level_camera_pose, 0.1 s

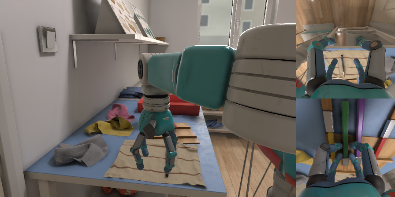R 36 345 919, 0 99 -11, 79 -7 -61, 26, tips 0 -20 123, 20 0 123, 0 20 123, -20 0 123. L 19 259 439, 0 100 -1, -82 0 -57, 70, tips 0 42 123, 41 0 123, 0 -42 123, -41 0 123. Base. Camera 371, 0 24 97, 100 0 0
R509586480500599489579493439026t500500500i500500500m500500500r500500500 L505565360500600499418500443070t500500500i500500500m500500500r500500500 B500500500

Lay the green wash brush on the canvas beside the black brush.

R509587480500599489579493439027i501500500r499500500 L505565360500600499418500443071
